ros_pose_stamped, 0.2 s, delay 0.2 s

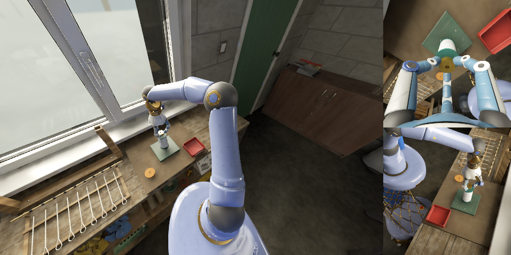R 530 137 184, 0 1 -100, -85 -53 0, 28, tips 0 -22 146, 19 11 146, -19 11 146. Base. Camera 16 125 742, 64 -22 -73, -32 -95 0
pose: {position: {x: 0.5302, y: 0.1371, z: 0.1836}, orientation: {x: -0.875, y: 0.484, z: 0.001, w: 0.003}}
gripper: {position: 0.0283}
thumb: {thumb_x: 0.0000, thumb_y: -0.0222, thumb_z: 0.1462}
index: {index_x: 0.0194, index_y: 0.0110, index_z: 0.1459}
middle: {middle_x: -0.0191, middle_y: 0.0110, middle_z: 0.1463}
base: {forward: 0.0000, left: 0.0000, turn_left: 0.000}

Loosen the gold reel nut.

pose: {position: {x: 0.5303, y: 0.1362, z: 0.1834}, orientation: {x: -0.656, y: 0.754, z: 0.004, w: 0.001}}
gripper: {position: 0.0344}
thumb: {thumb_x: 0.0000, thumb_y: -0.0248, thumb_z: 0.1465}
index: {index_x: 0.0222, index_y: 0.0130, index_z: 0.1461}
middle: {middle_x: -0.0225, middle_y: 0.0123, middle_z: 0.1468}
base: {forward: 0.0001, left: 0.0000, turn_left: 0.000}
